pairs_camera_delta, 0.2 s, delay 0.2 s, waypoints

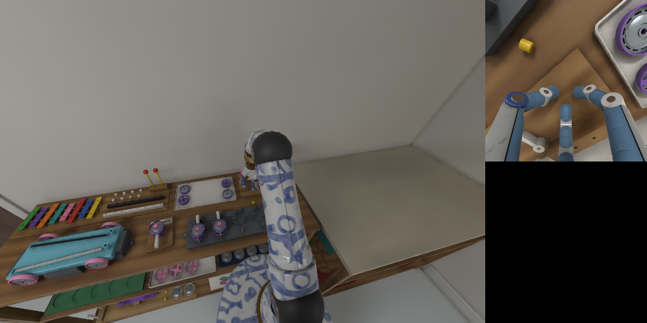R 42 135 870, -1 76 65, -54 -56 64, 25, tips 0 -21 146, 17 11 147, -17 10 146. Base. Camera 1485, 0 -75 -66

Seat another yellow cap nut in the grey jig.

position x=+0 y=-16 z=-15 rotation rx=+0.0 ry=-0.5 rz=-0.4 grip=-1 thumb thumb_x=+0 thumb_y=+1 thumb_z=+0 index index_x=+0 index_y=-1 index_z=+0 middle middle_x=+0 middle_y=+0 middle_z=+1 | base forward=+0 left=-1 turn_left=+0.0
